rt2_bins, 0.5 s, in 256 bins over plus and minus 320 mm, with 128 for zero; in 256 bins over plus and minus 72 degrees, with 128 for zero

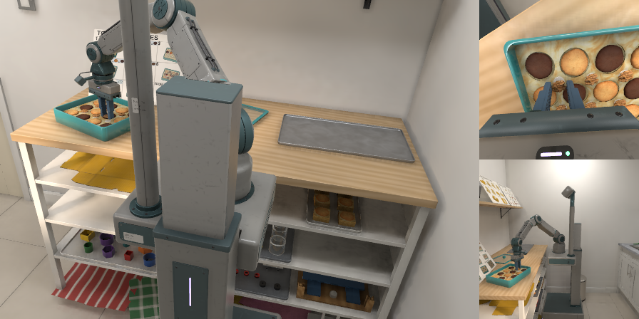R 380 517 60, 0 1 -100, 34 94 1, 26. Base. Camera -745 -189 630, 85 16 -50, 22 -97 6

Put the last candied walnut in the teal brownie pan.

0 128 128 124 128 128 128 160 128 128 128
